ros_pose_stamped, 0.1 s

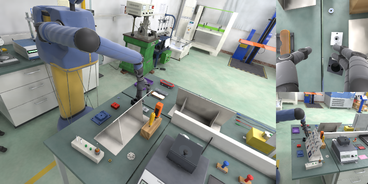R 784 133 88, 32 18 -93, -4 -98 -20, 64, tips 0 -44 176, 15 43 178, -15 43 178. Base. Camera 1223 -786 826, -40 72 -57, 81 57 15
pose: {position: {x: 0.7842, y: 0.1331, z: 0.0878}, orientation: {x: -0.982, y: 0.036, z: -0.158, w: 0.097}}
gripper: {position: 0.0641}
thumb: {thumb_x: 0.0000, thumb_y: -0.0439, thumb_z: 0.1762}
index: {index_x: 0.0152, index_y: 0.0427, index_z: 0.1776}
middle: {middle_x: -0.0152, middle_y: 0.0427, middle_z: 0.1776}
base: {forward: 0.0000, left: 0.0000, turn_left: 0.000}

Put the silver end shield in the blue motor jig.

pose: {position: {x: 0.8114, y: 0.1296, z: 0.0789}, orientation: {x: -0.993, y: 0.037, z: -0.093, w: 0.059}}
gripper: {position: 0.0618}
thumb: {thumb_x: 0.0000, thumb_y: -0.0459, thumb_z: 0.1762}
index: {index_x: 0.0152, index_y: 0.0447, index_z: 0.1776}
middle: {middle_x: -0.0152, middle_y: 0.0447, middle_z: 0.1776}
base: {forward: 0.0000, left: -0.0001, turn_left: 0.000}
